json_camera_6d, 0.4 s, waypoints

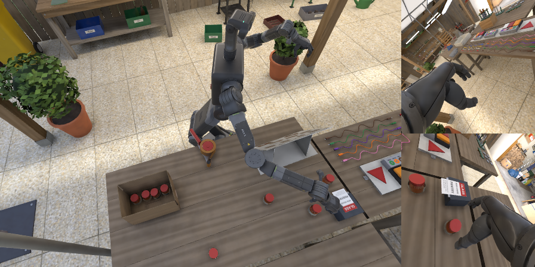R 636 366 1077, 5 53 85, 96 21 -19, 96, tips 15 -12 123, 23 106 124, 6 107 125, -10 40 66, -22 39 60. L 669 -517 1375, 29 56 78, -93 -4 37, 55, tips 15 -12 124, 24 -82 125, 7 -82 125, -10 -40 66, -22 -39 60. Base. Camera 1281, -5 -54 -84
{"right": {"position": [0.636, 0.366, 1.077], "rotation": [0.278, -0.821, 0.499, 0.959, 0.210, -0.188], "gripper": 0.096, "thumb": [0.015, -0.012, 0.123], "index": [0.023, 0.106, 0.124], "middle": [0.006, 0.107, 0.125], "ring": [-0.010, 0.040, 0.066], "little": [-0.022, 0.039, 0.060]}, "left": {"position": [0.669, -0.517, 1.375], "rotation": [-0.239, 0.827, -0.508, -0.928, -0.040, 0.371], "gripper": 0.055, "thumb": [0.015, -0.012, 0.124], "index": [0.024, -0.082, 0.125], "middle": [0.007, -0.082, 0.125], "ring": [-0.010, -0.040, 0.066], "little": [-0.022, -0.039, 0.060]}, "base": [0.000, 0.000, 0.000]}

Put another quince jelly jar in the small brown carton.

{"right": {"position": [0.637, 0.379, 1.096], "rotation": [0.278, -0.821, 0.499, 0.959, 0.210, -0.188], "gripper": 0.073, "thumb": [0.015, 0.005, 0.124], "index": [0.023, 0.090, 0.125], "middle": [0.006, 0.093, 0.125], "ring": [-0.010, 0.040, 0.066], "little": [-0.021, 0.038, 0.060]}, "left": {"position": [0.669, -0.517, 1.375], "rotation": [-0.239, 0.827, -0.509, -0.928, -0.039, 0.371], "gripper": 0.056, "thumb": [0.015, -0.012, 0.124], "index": [0.024, -0.083, 0.125], "middle": [0.007, -0.082, 0.125], "ring": [-0.010, -0.040, 0.065], "little": [-0.021, -0.039, 0.060]}, "base": [0.001, 0.000, 0.000]}
